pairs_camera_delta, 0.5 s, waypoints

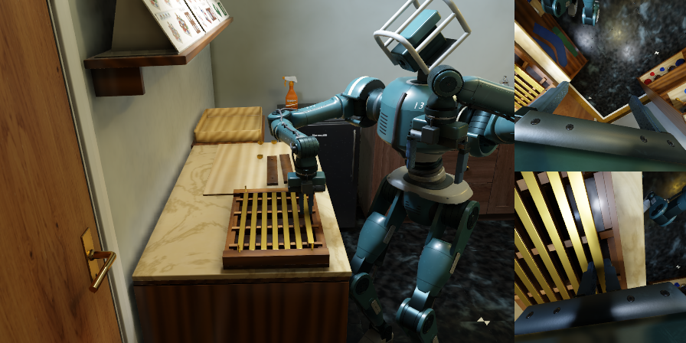R 152 118 1335, 5 91 42, 100 -3 -4, 15. L 412 -3 999, 5 92 39, 62 28 -73, 110. Base. Camera 708, -4 -92 -39

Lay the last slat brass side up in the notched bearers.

R: position x=+1 y=+15 z=+4 rotation rx=-0.8 ry=+0.0 rz=-0.1 grip=-15 | L: position x=+0 y=-1 z=+0 | base forward=+0 left=+0 turn_left=+0.0
